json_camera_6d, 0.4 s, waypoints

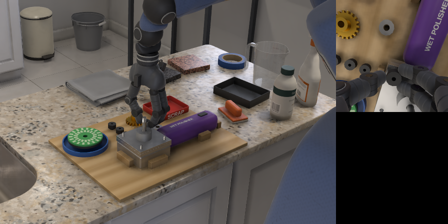R -64 21 1603, -5 88 46, 80 31 -51, 17, tips 0 -20 177, 15 19 178, -15 19 178. Base. Camera 1784, 4 -88 -47
{"arm": {"position": [-0.064, 0.021, 1.603], "rotation": [0.593, -0.348, 0.726, 0.803, 0.312, -0.507], "gripper": 0.017, "thumb": [0.000, -0.020, 0.177], "index": [0.015, 0.019, 0.178], "middle": [-0.015, 0.019, 0.178]}, "base": [0.000, 0.000, 0.000]}

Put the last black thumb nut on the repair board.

{"arm": {"position": [-0.064, 0.022, 1.602], "rotation": [0.483, -0.387, 0.785, 0.874, 0.263, -0.408], "gripper": 0.000, "thumb": [0.000, -0.017, 0.176], "index": [0.015, 0.017, 0.177], "middle": [-0.015, 0.013, 0.178]}, "base": [0.000, 0.000, 0.000]}
